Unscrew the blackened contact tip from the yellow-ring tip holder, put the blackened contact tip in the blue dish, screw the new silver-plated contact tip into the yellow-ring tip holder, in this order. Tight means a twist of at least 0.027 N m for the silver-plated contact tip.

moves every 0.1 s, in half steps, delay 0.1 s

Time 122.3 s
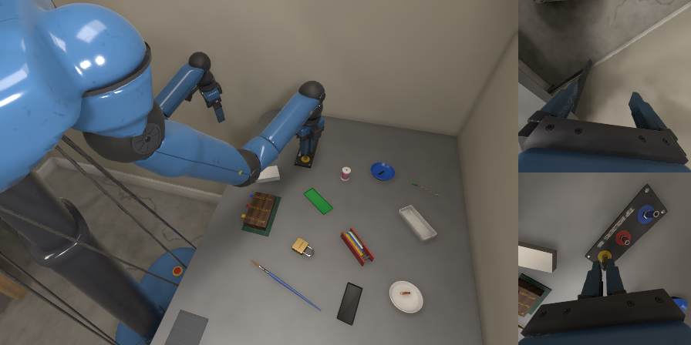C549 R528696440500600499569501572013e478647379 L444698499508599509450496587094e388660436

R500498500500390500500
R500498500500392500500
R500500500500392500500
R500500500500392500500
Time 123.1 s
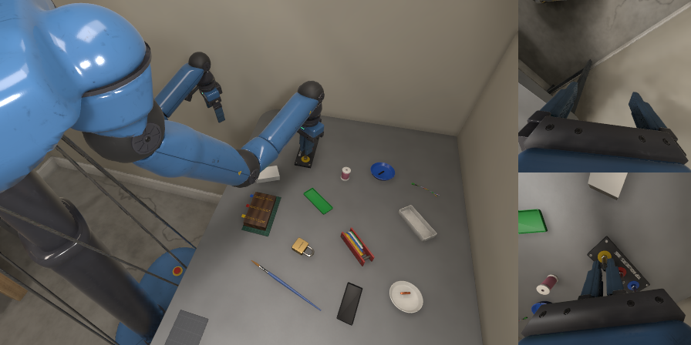C549 R528696440501600500421501561013e478647378 L444698499508599509450496587094e388660436

R500498498500392500500
R500500498500392500500
R500500500500392500500
R500500500500392500500
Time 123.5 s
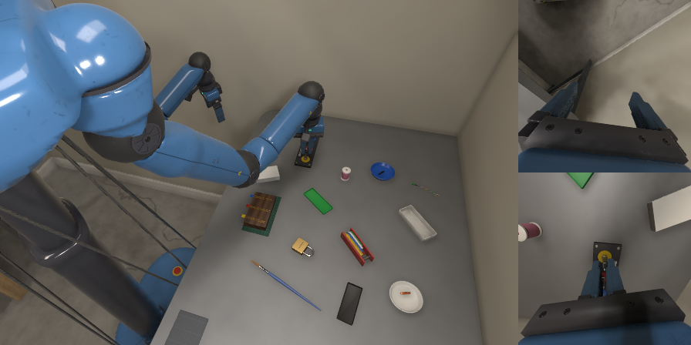C549 R528696440500600500402500483013e478647378 L444698499508599509450496587094e388660436

R500500500500390500500
R500500500500390500500
R500498500500392500500
R498498500500392500500
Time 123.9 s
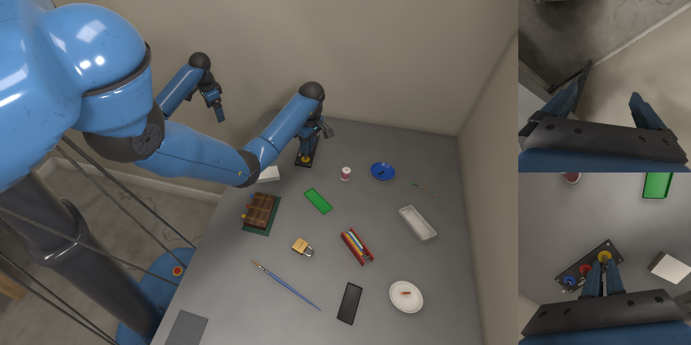C549 R528696440500600500447500415013e478647378 L444698499508599509450496587094e388660436

R498500500500392500500
R500500500500392500500
R500498500500392500500
R500498500500398500500
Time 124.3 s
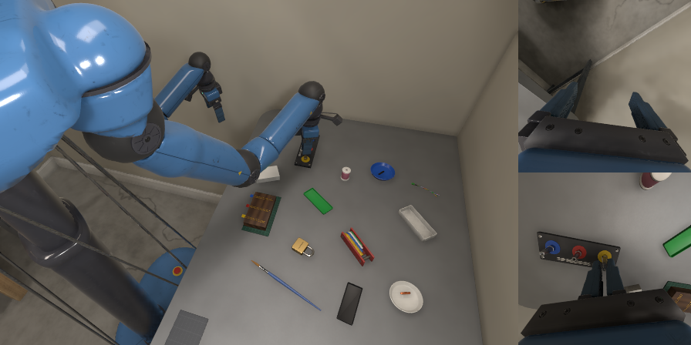C549 R528696440500600500527500404013e478647378 L444698499508599509450496587094e388660436

R500500500502438500500
R500500500502478500500
hold
R498500500500502500487
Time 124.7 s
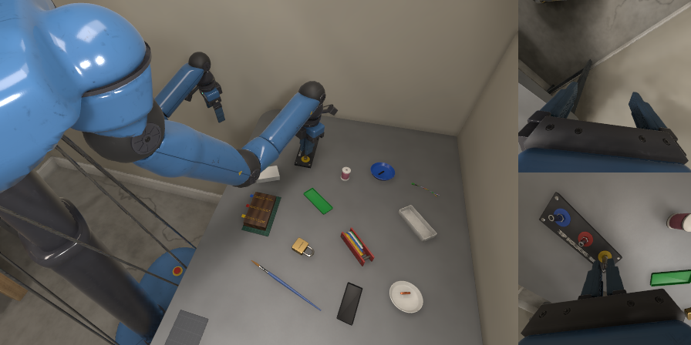C549 R528696440499600501562501422013e478647378 L444698499508599509450496587094e388660436

hold
hold
hold
hold
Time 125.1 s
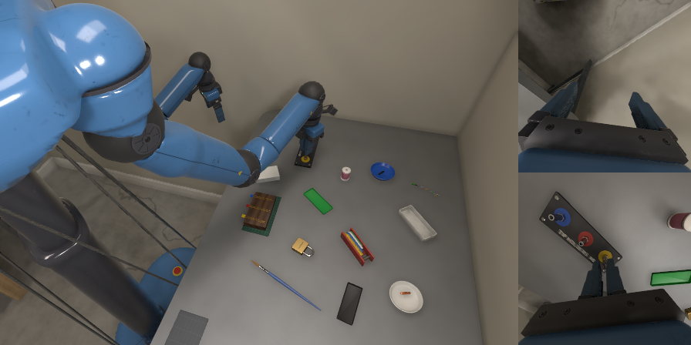C549 R528696440499600501561501421009e478647378 L444698499508599509450496587094e388660436

R500498500
hold
hold
R500498500500546500500
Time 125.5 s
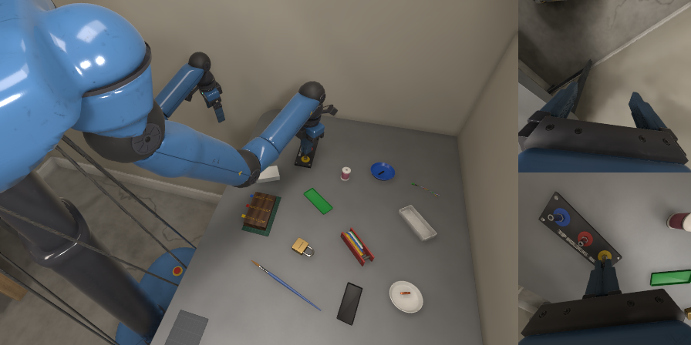C549 R528696440499600500561501421004e478647378 L444698499508599509450496587094e388660436

R500498500500592500500
R500498500500606500500
R500498500500608500500
R500498500500608500500
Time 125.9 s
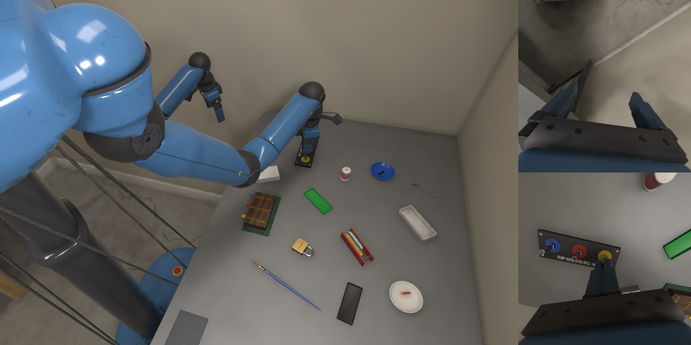C549 R528696440500600501490501401004e478647378 L444698499508599509450496587094e388660436

R500498500500608500500
R500498500500608500500
R500498500500610500500
R500498500500610500500
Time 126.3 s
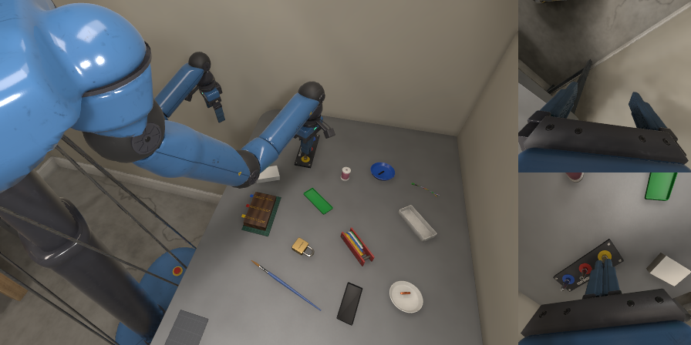C549 R528696440500600501419501441004e478647378 L444698499508599509450496587094e388660436

R500498500498608500500
R500498500500608500500
R500498500500608500500
R500498498500610500500
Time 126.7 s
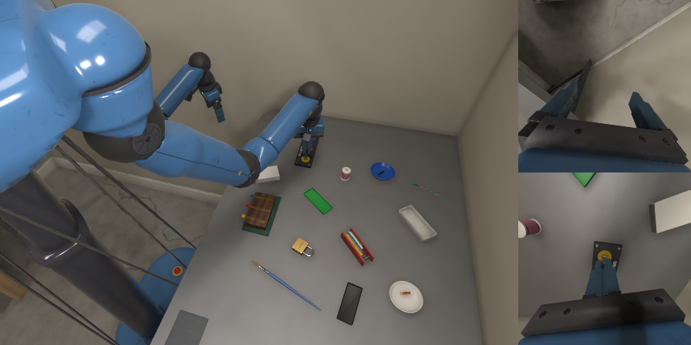C549 R528696440500600500402500520005e478647378 L444698499508599509450496587094e388660436

R500500498500610500500
R500500500500610500500
R500500500500608500500
R498500500500608500500
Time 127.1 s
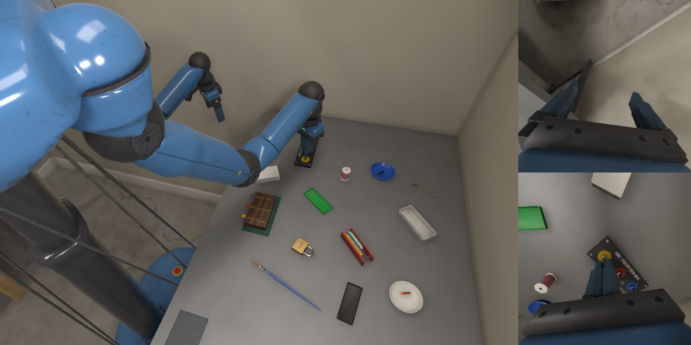C549 R528696440500600500449500586005e478647379 L444698499508599509450496587094e388660436

R498500500500610500500
R498500500500610500500
R500500500500608500500
R500500500500608500500
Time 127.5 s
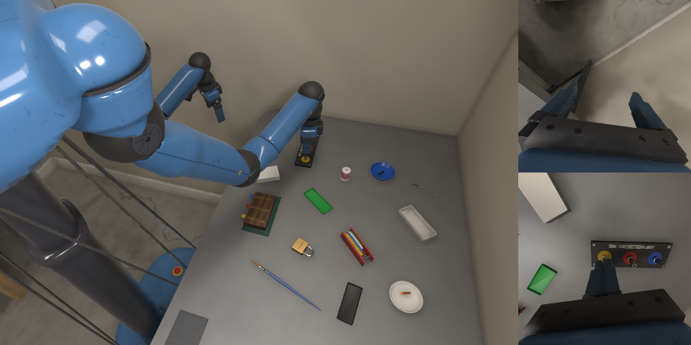C549 R528696440500600499530500595005e478647379 L444698499508599509450496587094e388660436

R500500500500610500500
R500500500500610500500
R500500500500608500500
R500500500500608500500
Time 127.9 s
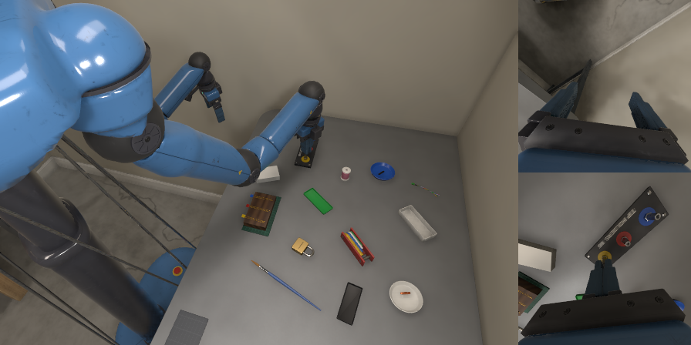C549 R528696440500600500591501542005e478646379 L444698499508599509450496587094e388660436

R500500500500610500500
R498500498500610500500
R498500498500602500510
R498500500500562500508
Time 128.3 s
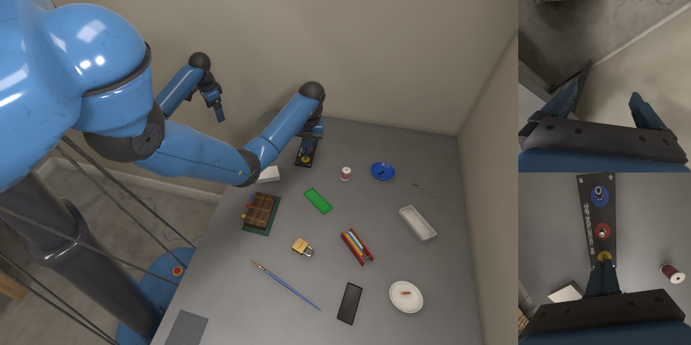C549 R528696440500600500593501462005e478647378 L444698499508599509450496587094e388660436

R500500500500520500500
hold
R500498500500500500500
hold
hold
